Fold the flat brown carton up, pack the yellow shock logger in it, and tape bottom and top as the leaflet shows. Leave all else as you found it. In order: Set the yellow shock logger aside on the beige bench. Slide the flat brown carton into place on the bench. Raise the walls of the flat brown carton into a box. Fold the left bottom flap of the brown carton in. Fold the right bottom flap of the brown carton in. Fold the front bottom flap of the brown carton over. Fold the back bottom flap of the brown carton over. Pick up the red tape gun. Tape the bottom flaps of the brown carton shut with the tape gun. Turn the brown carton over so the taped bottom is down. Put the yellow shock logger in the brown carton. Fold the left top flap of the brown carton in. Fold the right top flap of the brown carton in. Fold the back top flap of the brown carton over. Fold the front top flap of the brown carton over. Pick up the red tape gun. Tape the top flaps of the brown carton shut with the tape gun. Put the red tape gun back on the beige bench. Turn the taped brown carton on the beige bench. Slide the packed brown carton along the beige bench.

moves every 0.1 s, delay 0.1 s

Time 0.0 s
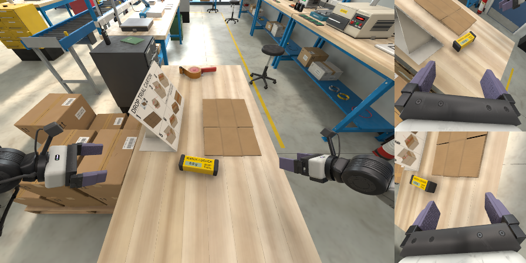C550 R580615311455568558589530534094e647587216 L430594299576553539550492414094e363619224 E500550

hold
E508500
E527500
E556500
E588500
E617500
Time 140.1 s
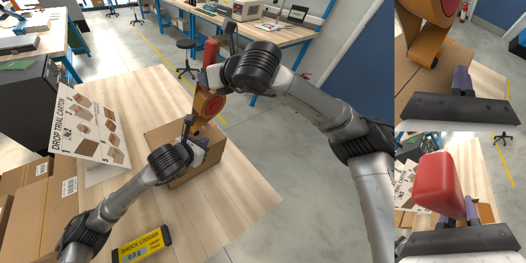C550 R503557349449550570584510554022e597570297 L506603322559546567577495436000e418626258 E488550

R486500490503500496500
R483500487503500495500
R481500486503500495500
R474500482505499492500
R465499477506499490500
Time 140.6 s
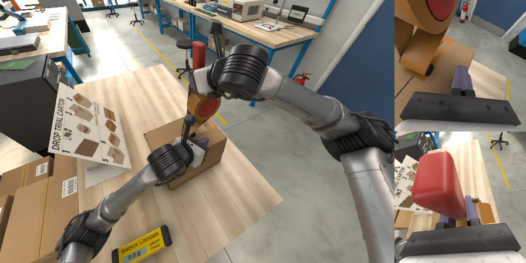C550 R495556344453550573584501554022e592568299 L506603322559545567577495436000e418626257 E488550

R461500474507499489500
R461501474507499489500
R462503474507499489500e460481504
R461504473507499489500
R458506471508499488500
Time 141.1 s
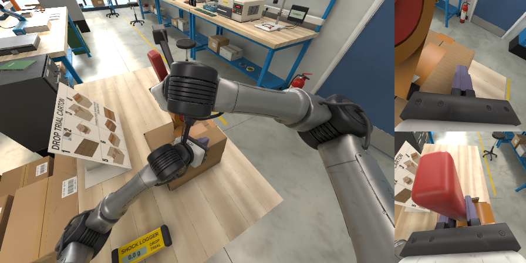C550 R478555332461549578582479554022e573559303 L506603322559545567577495436000e418626257 E488550

R454507468509499487500
R453510467509499486500
R454511467509498487500e446484490
R455513467509498487500e448475484
R456514467509498487500e447468477
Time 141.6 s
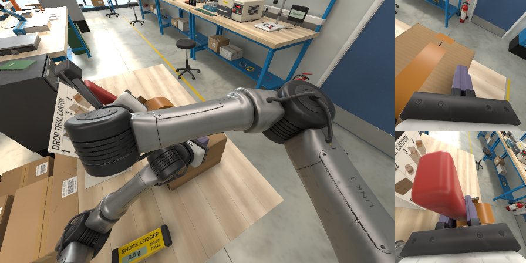C550 R452559315473542587569446548022e545550301 L505603322559546567577495436000e418626258 E488550

R457516468509499487500e447473473
R459517470508499488500e447486472
R464514473507499490500
R471511478505499494500
R479511485
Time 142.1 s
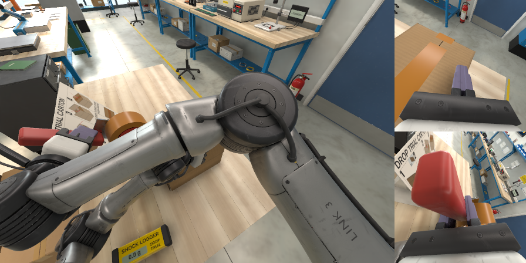C550 R431567300481532593552423537022e517538287 L505603322559546567577495436000e418626258 E488550

R487512491501500499500
R494512496
R500510499
R507507503
R510504506501500498500
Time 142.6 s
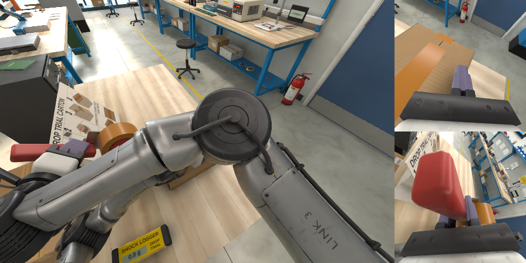C550 R426573297481532593552423537022e509542284 L505603322559546567577495436000e418626258 E488550

R508507504
R504512502
R502514501
R502514501
R502514501
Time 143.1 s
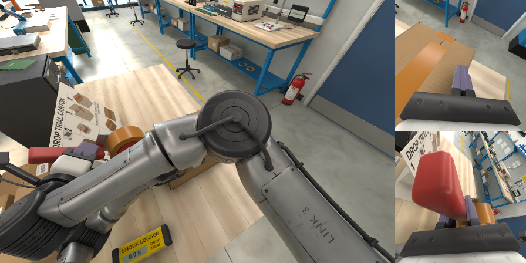C550 R428579299480532593553424538022e511545286 L505603322559546567577495436000e418626258 E488550

R503512502501500498500
R510500507498501503500
R518488513494501508500
R522483517492501511500
R523484518492502512500
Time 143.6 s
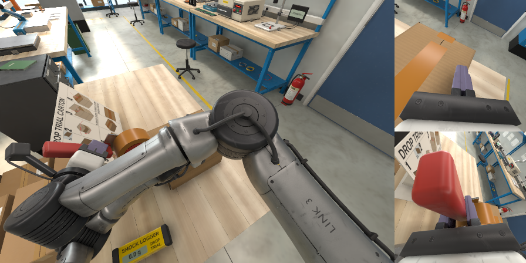C550 R433579302477537590561434543022e516547290 L505603322559546567577495436000e418626258 E488550

R524485517492502511500
R521487515493502510500
R504492504
R485496491502501496500
R473495482504501495500
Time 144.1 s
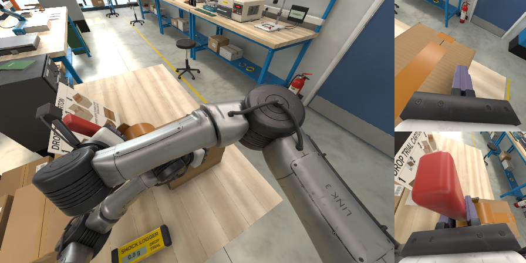C550 R439574308473544585573452548022e529549296 L506603322559545567577495436000e418626257 E488550

R472495481503501496500
R483497488
hold
R501499500501500499500
hold
